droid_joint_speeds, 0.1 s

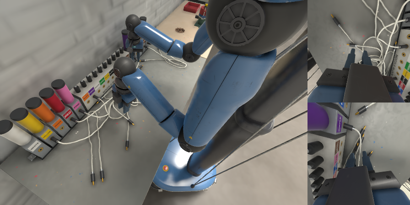R joints -9 16 95 -5 -109 70, 528 -161 958, 4 -8 -100, -88 -47 0, 24. L joints -11 -10 127 -7 -113 84, 371 184 968, 9 10 -99, 97 -25 7, 24. Torso joints 775. Base. Camera 99 460 1507, 25 -55 -80, -88 -47 5

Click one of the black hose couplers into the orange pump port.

[0.16, -0.01, -0.11, 0.02, 0.02, 1.18, 0.74, 0.07, -0.09, -0.02, 0.13, 0.00, 1.39, 0.74, 0.000, 0.000, 0.000, 0.00]
